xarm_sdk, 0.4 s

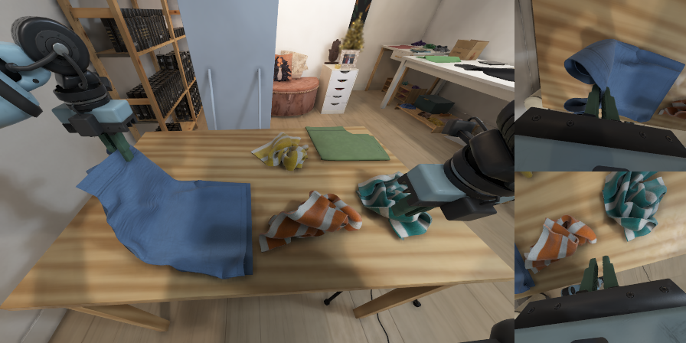R 389 -309 440, 25 -3 -97, -13 -99 0, 11. L 576 271 471, 0 1 -100, -6 -100 -1, 7. Base. Head -6 43. Camera 226 -8 718, 73 -7 -68, -10 -100 0
right.set_servo_cartesian([388.7, -308.9, 439.6, -179.8, -14.9, -7.8])
right.set_gripper_position(84)
left.set_servo_cartesian([576.1, 271.2, 470.8, -179.6, 0.0, -3.6])
left.set_gripper_position(51)
base.move(0.0, 0.0, 0.0)
head.move(-5.7, 42.9)

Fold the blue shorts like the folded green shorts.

right.set_servo_cartesian([388.6, -308.9, 439.7, -179.8, -14.9, -7.8])
left.set_servo_cartesian([575.1, 261.3, 476.6, -179.2, 0.0, -3.6])
left.set_gripper_position(43)
base.move(-0.1, 0.1, 0.0)
